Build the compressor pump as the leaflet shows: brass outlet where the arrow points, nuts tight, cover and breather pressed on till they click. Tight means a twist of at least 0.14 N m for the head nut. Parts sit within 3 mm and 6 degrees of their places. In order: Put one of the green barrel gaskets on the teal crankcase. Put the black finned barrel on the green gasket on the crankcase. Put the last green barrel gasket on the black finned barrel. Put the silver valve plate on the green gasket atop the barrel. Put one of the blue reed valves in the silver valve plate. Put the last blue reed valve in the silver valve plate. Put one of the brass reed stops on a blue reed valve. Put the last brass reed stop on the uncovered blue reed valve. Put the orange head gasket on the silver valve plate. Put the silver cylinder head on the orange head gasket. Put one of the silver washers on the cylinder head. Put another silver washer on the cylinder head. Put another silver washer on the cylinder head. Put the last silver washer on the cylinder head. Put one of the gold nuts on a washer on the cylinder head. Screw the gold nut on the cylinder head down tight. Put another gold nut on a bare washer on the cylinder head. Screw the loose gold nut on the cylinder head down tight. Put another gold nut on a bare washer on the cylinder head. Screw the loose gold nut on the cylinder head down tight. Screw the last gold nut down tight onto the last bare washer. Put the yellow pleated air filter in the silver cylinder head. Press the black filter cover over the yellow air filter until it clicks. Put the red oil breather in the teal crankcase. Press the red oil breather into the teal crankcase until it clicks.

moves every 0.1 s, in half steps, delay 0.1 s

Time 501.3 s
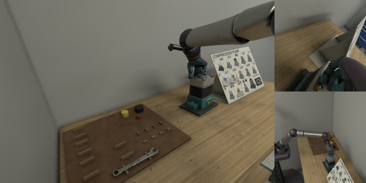C523 R569562419499600500571500571008t517530607i518563608m506544573r490541562l478540557e572500311

Rr500500502l501500501
Rr500500502l501500501
Rr500500502
R501490496
R499476496
R500460498
R500446498
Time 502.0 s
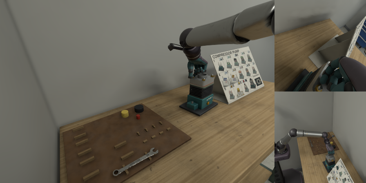C523 R569561419499600500571500571008t517531607i518563608m506544574r490541565l479539559e572500311

R502450498
R502466498
hold
hold
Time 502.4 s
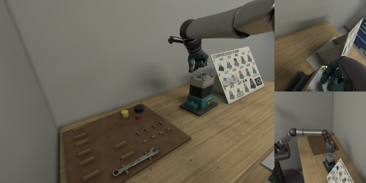C523 R569553419499600500571500571008t517531607i518563608m506544574r490541565l479540559e571499310

hold
hold
Rt500497504i498504506
Rt501486514i497517515
Rt501471518i497532516
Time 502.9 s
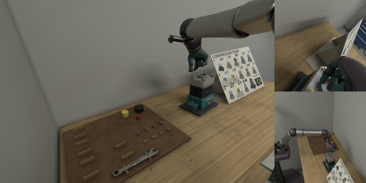C523 R569553419499600500571500571011t517529609i517566613m506544574r490541565l479540559e571499310

Rt498466511i499535507
Rt497473502
Rt498485498
Rt499493499
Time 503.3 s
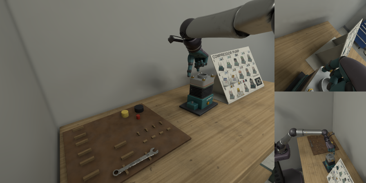C523 R569553419499600500571500571069t516490623i515605624m506544574r490541565l479540559e571499310

Ri500501500
hold
R502494498500498500500t500512502i500488502
R509480496500486500500t500517502i500488502
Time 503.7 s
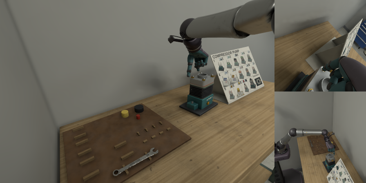C523 R569553419499600500571500571071t515488623i515605624m506544574r490541565l479540559e571499310

R518468496500474500500t500514501i500487501
R528468496500462500500t500510500i500489500
R534478497500456500500t500509500i500489500
R540494497500452500500t500511500i500490500
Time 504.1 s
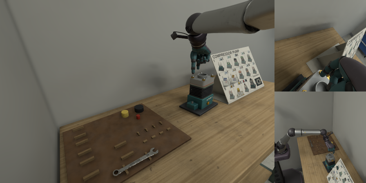C523 R572548419500600500559500581044t515506625i515587626m506544574r490541565l479539559e574497308

R544502496500452500500t500510500i500489500e561500480
R544506496500452500500t500509500i500489500e564506484
R544508496500454500500t500508500i500487500e565512488
R544506496500454500500t500509500i500494500
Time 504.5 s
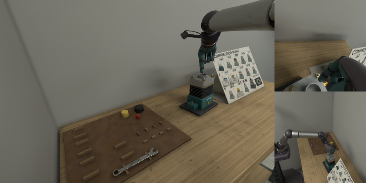C523 R580549419500600499534501594025t515519625i515573626m506544574r490541565l479539559e584497304

R544506496500454500500t500509499i500493499
R544508496500452500500t500511497i501487497m500500499r500500499
R544508496502452500500t500503500i500497500m500499500r500500501
R544508496502452502500t501512497i502489497m500500499r500500499l500500499
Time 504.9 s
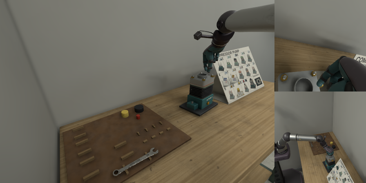C523 R587550418501600499507501600007t515530623i516561624m506544574r490541565l479539559e594500303

R542506495502456502500t500497501i500503501m500500501r500500501l500500501
R530504495500470502500t500497501i499505501
hold
hold
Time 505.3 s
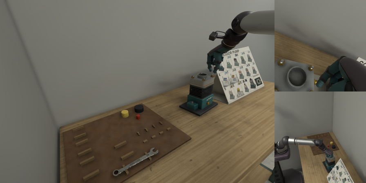C523 R594552418500600500484500599008t515530624i516563625m506544574r490541566l478539560e603505303

hold
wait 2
R500508498500498500500
R497518497500496498500
R497524497
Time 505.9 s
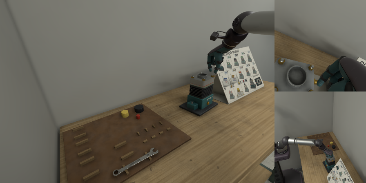C523 R594553418500600500482500598010t515529625i515565625m506544575r490541566l478539560e604506303

R499522496502496500500
R502518498
R500516498
R500510498500500500500
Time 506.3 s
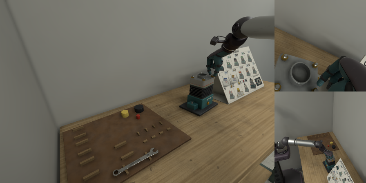C523 R594557418500600500481500598010t515529625i515565625m506544575r490541566l478539560e605507303

hold
R499498496
hold
hold
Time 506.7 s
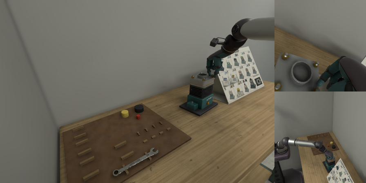C523 R594558418500600500481500598010t515529625i515565625m506544575r490541566l478539560e605507303

hold
Rt499506500i500495500
hold
Rt500506500i501495500
Rt500505500i500495500
Rt500501500i500498500
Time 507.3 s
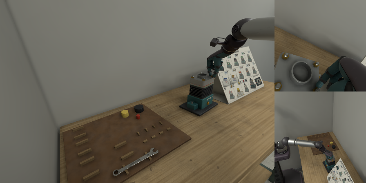C523 R594558418500600500481500598003t515534625i516560626m506544575r490541566l478539560e605507303

Rt502518493i503483493m500500498r500500498l501500498
Rt505534483i507468482m500500497r500500497
Rt507544472i510459471m500500497r500500497l501500497
Rt507539476i508466477m500500497r500500497
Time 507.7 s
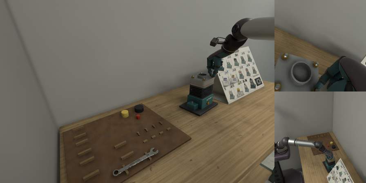C523 R594557418500600500481500598000t515540623i517553623m506544573r490541564l479540559e605507303

R500504498500510500500t507540475i508465476m500500497r500500497l500500498
R500504498498520500500t507540474m500500497r500500497l500500498
R500504498498526498500m500500497r500500497l500500498
R500504498498530498500
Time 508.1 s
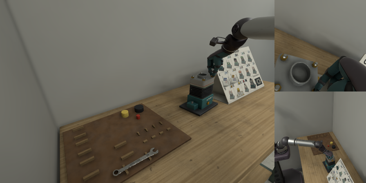C523 R594557418500600501485499599000t514540623i517554624m506544569r490540561l479540556e605506302

R500504498500530498500i508464475m500500497r500501497l501501498e477482497
R500504498500530500500
R502504498500530500500t510539475m500500497r500501498l500501498
R502506500498530500500t512538476i508462474m500500497r500501498l500501498
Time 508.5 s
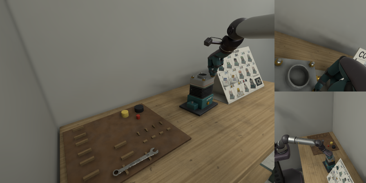C523 R593557418500600501502499600000t511542622i517555624m506544566r490541558l479540553e601502301

R498510492496530499500t510523485i507469477m500500498
R497508488496530499500i506471479m500500498r499501499l500501499
R497508486498530498500t505487509i497514505m500498510r500498510l500498508
R497508486498528500500t506488508i498510504r500498510
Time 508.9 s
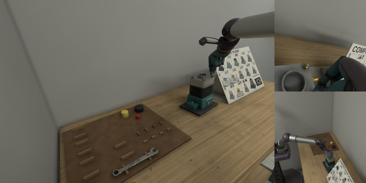C523 R594556419500600501519499598000t509556616i518546621m506546564r490542556l479542551e596500302

R500508490498520500500t508505498i501492496m500499506r500500506l501498505
R501510494498512500500t509502499i501493497m500501500r500501499l500500499
Rt508496502i500498500m500500499
Rt507493503i499502501r500500498
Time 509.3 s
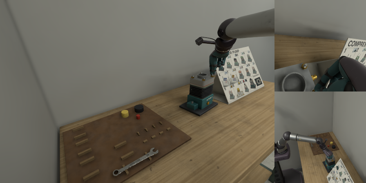C523 R593556419500600501531499595000t508553619i518550622m506544571r490541564l479539558e592498302

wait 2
Rt507493504i499503501m500500501r500500501
Rt507487505i498507502m500500502r500500502l501500501
Rt507480505i498512502l500500502
Rt507478505i498514502m500500502r500500502l500500502
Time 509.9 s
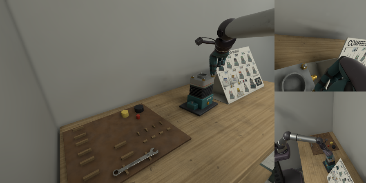C523 R593556418500600501532499595000t508550619i517551623m506544572r490540564l479539557e592498302

R501508494i497514503m500500502r500500502l500500502
Rt506486503i499505501
Rt502496501
Rt500499500
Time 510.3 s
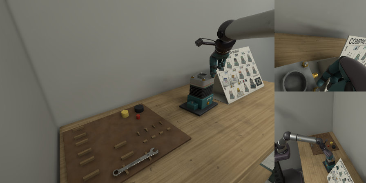C523 R593557418500600500532500595012t516527625i515565625m506544574r490540566l478539560e592498302

Rt499502499
hold
Rt500501500
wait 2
R500498498500470500500
R500498498500440500500
R502498498500416500500e584548500
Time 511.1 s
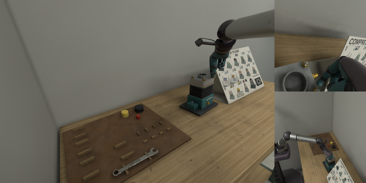C523 R593557418500600500529500596010t515529624i515565625m506544574r490540566l478539560e592499302

R503498497502414500500
R502498498502438502500
hold
hold
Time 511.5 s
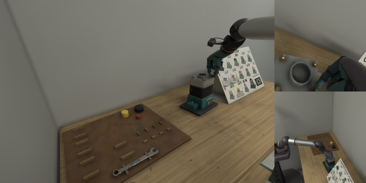C523 R594557418501600500484500599010t515529624i515565625m506544574r490540566l478539560e605506303

R499498496500498500500
hold
hold
R500500498t500505500i500495500
hold
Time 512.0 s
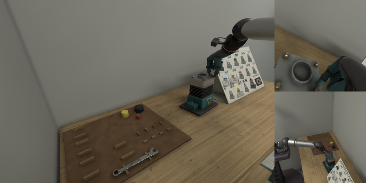C523 R594557418500600500479500598010t515529624i515565625m506544574r490540566l478539560e606508303

R500500498498498500500t500505500i501495500
Rt500505500i501495500
Ri501495500
R497500497500500500500t500504498i500495498
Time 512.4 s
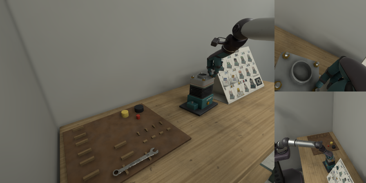C523 R594557418500600500478500598002t515534625i516559626m506544574r490540566l478539560e606508304

Rt501513495i502487495m500500498r500500498l501500498
Rt502521492i504480491m500500497r500500497
R499500496t503522491i504479491m500500497l501500497
Rt502515494i502486494m500500497r500500497
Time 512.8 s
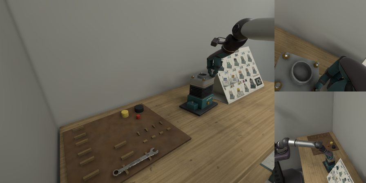C523 R594557418500600500478500598000t515539623i518554624m506544572r490540564l479539558e606508304

R497504497500504500500t501516493i500486493m500500497r500500497l500500498
R497504497500512500500t501517493i500484493m500500497r500500497l500500498
R499504496500520498500t502519492i501484492m500500497r500500497l500500498
R502504498500526498500
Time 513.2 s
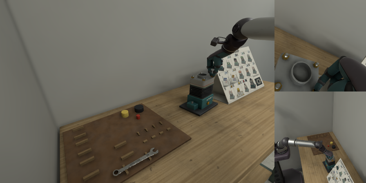C523 R593557418500600500481500598000t514539623i517553624m506544568r490540561l479539555e606507303

R500504498498526500500m500500497r500501497l500501498
R497504497498526500500
R495504497498526500500m500500497l500501498
R495504497500526500500m500501498r499501499
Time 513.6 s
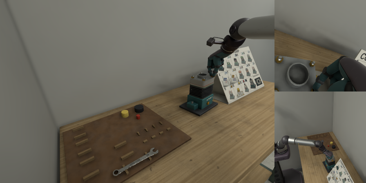C523 R594557418500600500495500600000t515539623i522552624m506544565r490541558l479540553e602504302

R495504497500526500500
R497504497500526500500r499501499l500501499
R497504497498522500500
hold
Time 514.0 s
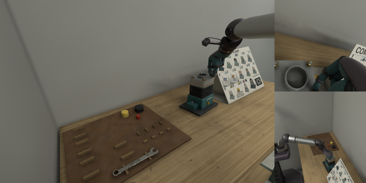C523 R594557418500600501511499599000t514539623i522552624m506545563r490542557l478541552e598501301

R498504498498506498500
hold
hold
hold
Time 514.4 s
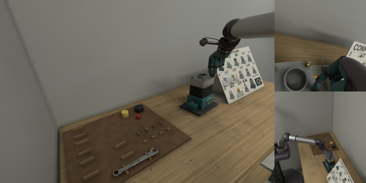C523 R594557418500600500517500599000t513539623i522552624m506545563r490542556l478542551e596500302

Rt502510497i498491496
Rt501500500i500501500
Rt500498500i501502500
Rt500496500i501504500
Rt501493500i500509501m500499503r500499502l500499501
R499502496t502491500i497513502m500499507r501497503l500499503
